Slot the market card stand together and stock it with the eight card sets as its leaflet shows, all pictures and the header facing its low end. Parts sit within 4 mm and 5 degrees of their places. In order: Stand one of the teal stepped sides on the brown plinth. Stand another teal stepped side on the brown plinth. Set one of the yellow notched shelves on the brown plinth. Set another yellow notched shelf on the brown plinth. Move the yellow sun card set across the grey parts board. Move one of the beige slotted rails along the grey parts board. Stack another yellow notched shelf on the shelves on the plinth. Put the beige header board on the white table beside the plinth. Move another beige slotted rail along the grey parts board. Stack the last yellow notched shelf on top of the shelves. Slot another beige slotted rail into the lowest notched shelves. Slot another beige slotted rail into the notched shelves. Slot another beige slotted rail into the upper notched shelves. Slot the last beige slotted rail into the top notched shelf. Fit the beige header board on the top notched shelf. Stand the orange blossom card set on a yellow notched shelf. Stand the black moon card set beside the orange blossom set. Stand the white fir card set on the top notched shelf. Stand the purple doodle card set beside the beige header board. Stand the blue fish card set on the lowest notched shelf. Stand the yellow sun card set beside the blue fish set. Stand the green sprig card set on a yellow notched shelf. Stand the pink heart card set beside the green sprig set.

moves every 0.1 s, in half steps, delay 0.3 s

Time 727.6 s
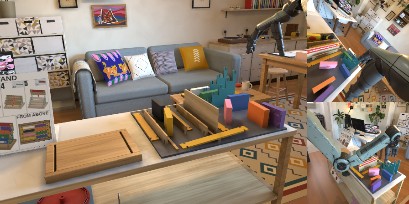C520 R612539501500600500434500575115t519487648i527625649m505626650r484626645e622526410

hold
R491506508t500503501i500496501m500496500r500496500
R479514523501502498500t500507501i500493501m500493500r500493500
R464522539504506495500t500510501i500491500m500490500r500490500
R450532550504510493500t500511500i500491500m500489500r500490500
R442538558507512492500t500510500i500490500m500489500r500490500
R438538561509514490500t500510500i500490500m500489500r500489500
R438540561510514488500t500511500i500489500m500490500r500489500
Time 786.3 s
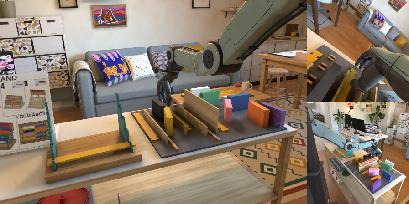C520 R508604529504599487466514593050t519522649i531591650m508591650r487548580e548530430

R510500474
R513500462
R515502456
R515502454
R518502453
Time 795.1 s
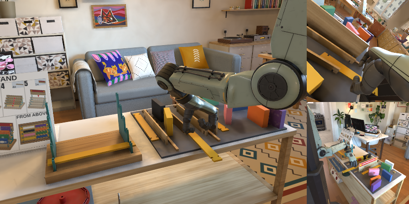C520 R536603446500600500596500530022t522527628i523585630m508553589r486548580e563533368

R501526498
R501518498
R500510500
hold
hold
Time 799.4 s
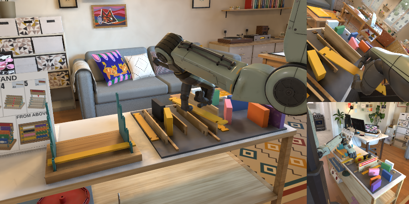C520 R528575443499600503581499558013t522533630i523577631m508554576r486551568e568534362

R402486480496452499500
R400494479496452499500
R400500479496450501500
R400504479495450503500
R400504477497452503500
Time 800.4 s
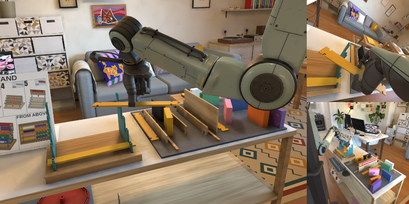C520 R475568431501600497504503600013t522533630i523577631m508554576r486551568e552532367

R414518481499470504500
R427522485499476504500
R447528489499484504500
R467532492499488504500
R483534495
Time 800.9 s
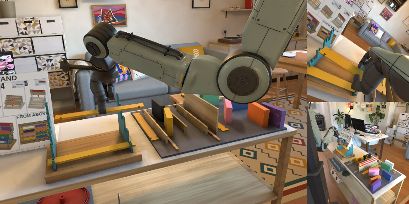C520 R451571426501600497473504596013t522533630i523577631m508554576r486551568e542529369

R494532498
R500520500
hold
hold
hold
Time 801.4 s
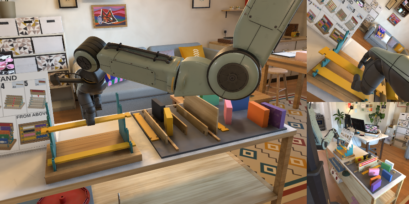C520 R443580424500600496464504593013t522533630i523577631m508554576r486551568e539528370

R499504504501498502500
R498508506
R498510508
R498508508
R498506508
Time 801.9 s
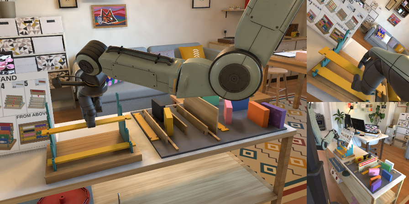C520 R443581424499600497463503593013t522533630i523577631m508554576r486551568e539528370

R498504508
R500506506
R501508504
R503508503
R503508503
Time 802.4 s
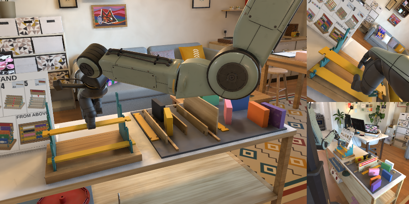C520 R442583426499600497463503593013t522533630i523577631m508554576r486551568e539527371

R502508501
R502508501
R500508500
R496508501
R494508500
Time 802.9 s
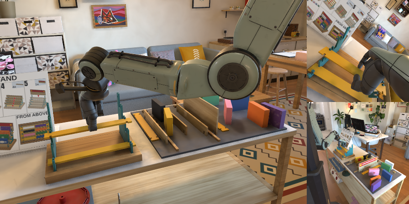C520 R443586427499600497463503593013t522533630i523577631m508554576r486551568e539528371

R496508501
hold
hold
R500500500
hold
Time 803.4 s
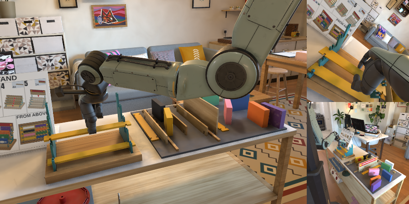C520 R442588427499600497463503593013t522533630i523577631m508554576r486551568e538527371

hold
R499504502
R499508502498500499500
R499510502
R499510502
R500512500
R500512500
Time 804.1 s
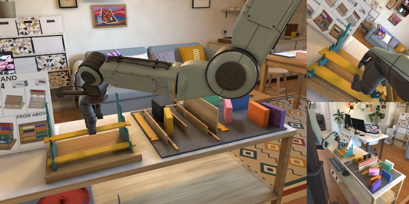C520 R442589427499600496463503593013t522533630i523577631m508554576r486551568e538527371

R501512498t500513493
R501512498
R502514499
R500512500
R500512500
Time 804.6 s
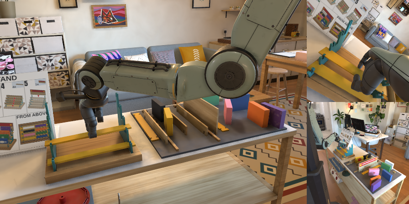C520 R442592427499600496463503593013t522533630i523577631m508554576r486551568e538527371

R500508500
R500504500
hold
hold
Rt501509496i502491496
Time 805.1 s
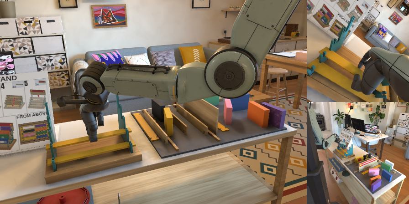C520 R442595427499600496463503593013t522534629i523577631m508554576r486551568e537527371

Rt500503499i500497499
Rt500499500i500501500
hold
Rt500498500i500502500
Rt500498500i499504500m500499503r500499502
Rt500495500i499506499m500499507r500499506
Rm500500507r500497508
Rm500500507r500498508
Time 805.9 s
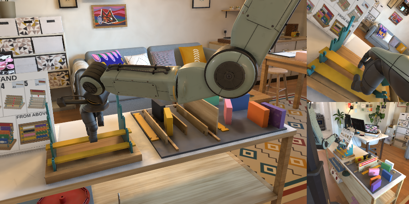C520 R442595427499600496463503593015t522532629i523579631m508554576r486551568e537527371

Rm500500506r500499506
R500498500m500499505
R500482500m500500503r500500502
R502464499m500500502
R501456498
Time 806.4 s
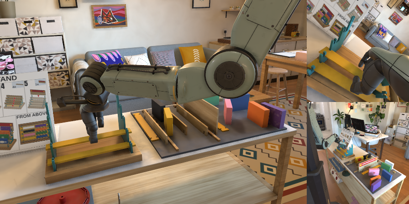C520 R442595427499600496463503593022t522528629i522584630m508553587r486548578e537527371

R500458500
R500474500
R500492500
hold
hold
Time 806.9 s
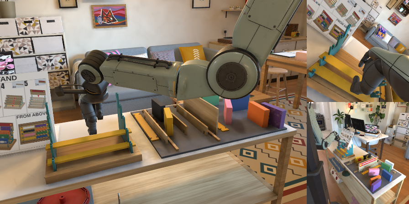C520 R442586427499600496463503593022t522528629i522584630m508553590r486548579e538527371

Rt500500501i499501502
Rt501494509i498509511
Rt501480518i497524518
Rt501468517i498532515
Rt498469509i500526506
hold
Rt497492499i500506499
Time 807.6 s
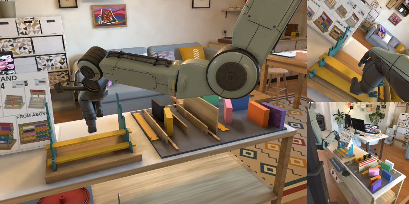C520 R442585427499600496463504593044t523514644i519603647m508553590r486548579e538527371

Rt498496499
hold
hold
R502478501500494500500t500503501i500497501
R508454500500488500500t500507501i500494501
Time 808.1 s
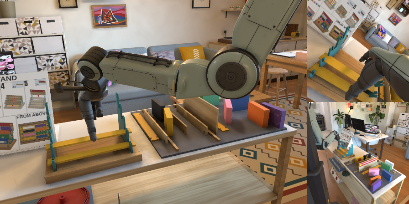C520 R442585427499600496463503593081t520488648i519623649m508553590r486548579e538527371

R529436502500482500500t500510501i500491501
R549430504500476500500t500511500i500490500
R570440510500472500500t500510500i500490500
R585454514500470500500t500511500i500490500
R594472519502466501500t500511500i500490500
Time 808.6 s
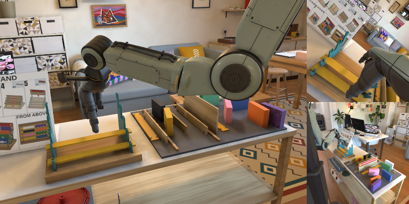C520 R446574427499600496453503588068t520496649i520614650m508553590r486548579e545529370

R598486522502464499500t500511500i500490500
R596498528501462498500t500511500i500490500
R590504534500460500500t500510500i500490500
R581510544500460500500t500510500i500489500
R572514552500460500500t500509500i500494500
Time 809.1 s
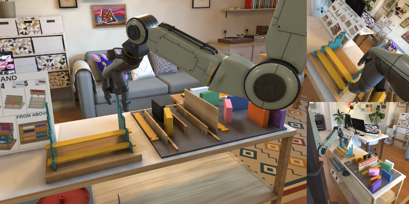C520 R471565432499600498427501569043t520513649i520598650m508553590r486548579e563533366

R565518563502458499500t500498500i500498500
R558520573502456499500t500503500i501493499m500500499r500500499
R551524582501458498500t499500500i500497500m499500500r500500501
R548526587502460499500t500505500
R547528582502464499500t500504499i500497499r500501500
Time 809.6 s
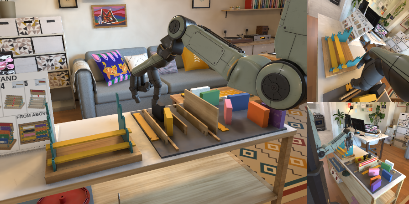C520 R491568446499600499406500534028t520522649i520587650m508553590r486548579e564533372

R545532574501468498500t500503500i499501500r500500499
R542538558501476498500r500500499
R533540539502484499500r500499500
R521538521502490499500r500500501
R508534509502494501500
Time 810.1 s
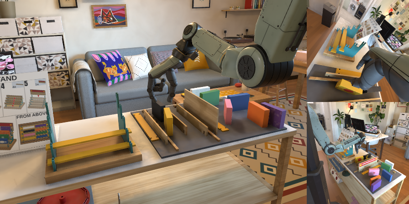C520 R505577468500600499400500500021t520527649i520584650m507553589r486549579e561527394

R502526501
hold
R500502500501500498500
hold
hold
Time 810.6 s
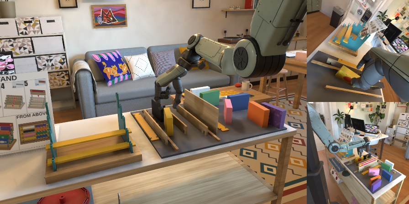C520 R508586472499600500400499492022t519527649i520585650m507553589r486549580e562525397

R500512500
R501532498
R501540498
R498534499
R500520500
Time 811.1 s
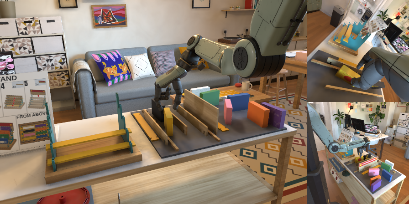C520 R509588473500600500400500492022t519527649i520585650m507553589r486549580e561525398

R500506500
hold
Rt500503500i500496500
Rt500506500i501493500
hold
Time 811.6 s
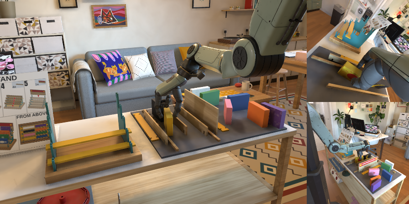C520 R508594472500600500400500492022t519527649i520585650m507553589r486549580e561525398

Rt500505500i501493500
Rt500505500i501494500
Ri501494500
Rt500501500i500498500
Rt501507498i501491497m501500499r500500499
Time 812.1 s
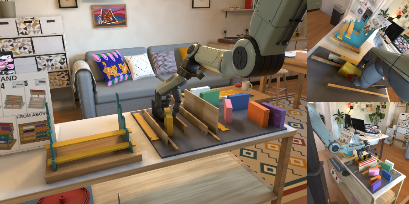C520 R508594472500600500400500492011t520535649i521576651m507553589r486549580e561525398

Rt501514496i502485495m501500496r500500496
Rt502519494i503480493
Ri503482494m500500496r500500496
Rt502519494i503481493m500500496r500500497
Rm500500496r500500497
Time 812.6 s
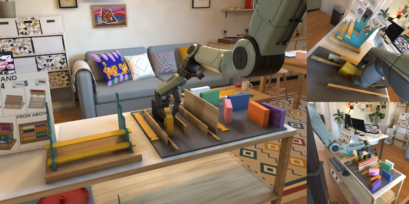C520 R508594472500600500400500492008t520536649i521574650m508553586r486549577e561525398

Rm500500496r500500497
Rm500500496r500501497
R500498500
R500488500m500500497r500501497
R500476500
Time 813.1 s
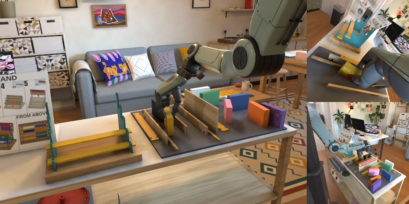C520 R508594472500600500400500492007t520536648i521573650m508553580r486549572e561525398

R500466500m500501497r500501497
R500458500
R500460500
R501468498
R500484500
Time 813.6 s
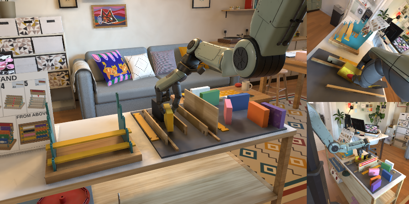C520 R508587473500600500400500492008t520536648i521573650m508554576r486551568e561525397

R500496500
hold
hold
R504474499500506500500
R513448498500512500500
R535434494500518500500
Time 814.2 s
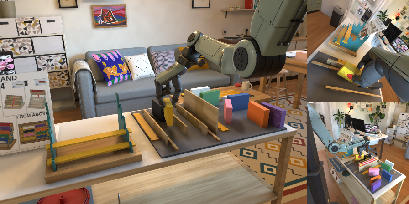C520 R508583472500600500400500492008t520536648i521573650m508554576r486551568e561525397

R559430490500526500500
R579436487500534500500
R590448484498538499500
R597460482498540499500
R601470483499542498500
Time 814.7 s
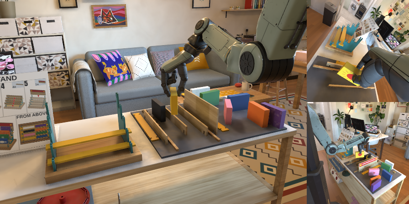C520 R518567471500600501401500510008t520536648i521573650m508554576r486551568e567529389

R604476485499546498500
R605482483499548498500
R605494483499546498500
R604508485501544498500
R600528485499544498500
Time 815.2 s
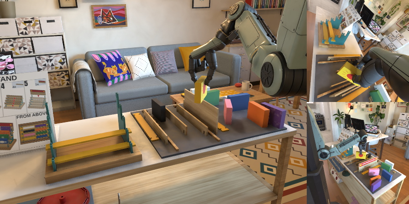C520 R546558466500600500413500550008t520536648i521573650m508554576r486551568e573533374

R590550484499542498500
R572572488501538498500
R552586492501536498500
R531584494499528496500
R516572496501520496500
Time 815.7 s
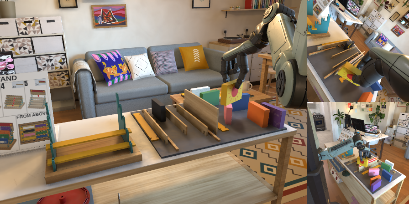C520 R573565462499600500441500581008t520536648i521573650m508554576r486551568e573534360

R507560498501514498500
R502550499501508498500
R500542500
R500536500
R500520500
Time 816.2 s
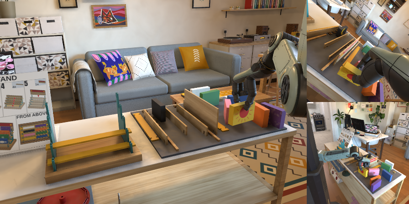C520 R579585461500600499459501591008t520536648i521573650m508554576r486551568e571534354

hold
hold
R500504500500502500500
R502510501
R502512501
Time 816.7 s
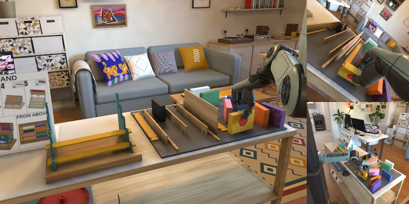C520 R579591461501600500460501592008t520536648i521573650m508554576r486551568e571534353

R500510500
R500508500
R500506500
hold
hold
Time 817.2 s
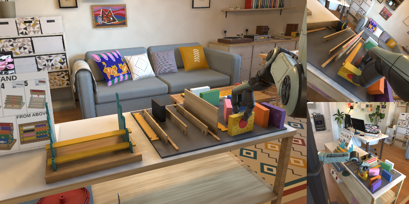C520 R579594461500600499460501592008t520536648i521573650m508554576r486551568e571534353

Rt501510498i501491498
Rt500501500i500499500
Rt500499500i500501500
hold
Rt500500499i500501500
Rt500499500
Rt500495500i499505500m500500501r500500501
Rt500494500i499507499m500500502r500498506
Rt500496500m500499508r500499506
